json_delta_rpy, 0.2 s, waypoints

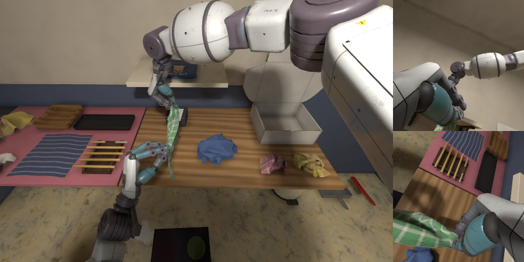R 784 99 1072, 0 -52 -85, 27 82 -51, 0, tips 20 50 154, 30 64 155, 6 61 155. L 539 105 1069, 68 -73 3, -42 -42 -80, 0, tips 18 -50 153, 31 -61 154, 5 -63 155. Base. Head 0 43. Camera 165 0 1504, 73 0 -68, 0 -100 0

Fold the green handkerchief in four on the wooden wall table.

{"right": {"position": {"x": -0.3, "y": 0.0, "z": -0.3}, "thumb": {"thumb_x": 2.9, "thumb_y": 16.8, "thumb_z": -6.1}, "index": {"index_x": -1.1, "index_y": -11.5, "index_z": -4.5}, "middle": {"middle_x": 0.2, "middle_y": -4.8, "middle_z": -2.6}}, "left": {"position": {"x": -1.8, "y": -0.8, "z": -0.4}, "rotation": {"roll": -6.5, "pitch": 4.0, "yaw": 0.3}, "thumb": {"thumb_x": 4.8, "thumb_y": -16.4, "thumb_z": -5.5}, "index": {"index_x": -1.4, "index_y": 10.3, "index_z": -3.6}, "middle": {"middle_x": 0.7, "middle_y": 7.1, "middle_z": -3.0}}, "base": {"forward": -0.1, "left": 0.0, "turn_left": 0.0}, "head": {"pan": -0.1, "tilt": 0.0}}
